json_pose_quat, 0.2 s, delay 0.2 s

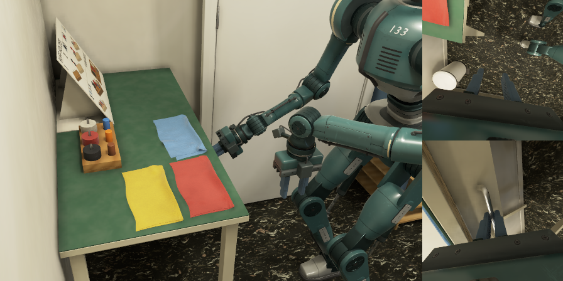R 544 -217 696, 86 0 -51, -51 0 -86, 10. L 451 210 871, 0 0 -100, -100 0 0, 40. Base. Camera 936 942 1583, -27 -79 -55, -95 31 4
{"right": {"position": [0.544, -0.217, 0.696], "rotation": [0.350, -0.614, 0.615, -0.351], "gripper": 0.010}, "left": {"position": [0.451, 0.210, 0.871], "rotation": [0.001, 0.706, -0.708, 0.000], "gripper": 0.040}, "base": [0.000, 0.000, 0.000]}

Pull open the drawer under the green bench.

{"right": {"position": [0.532, -0.217, 0.698], "rotation": [0.351, -0.613, 0.614, -0.352], "gripper": 0.006}}
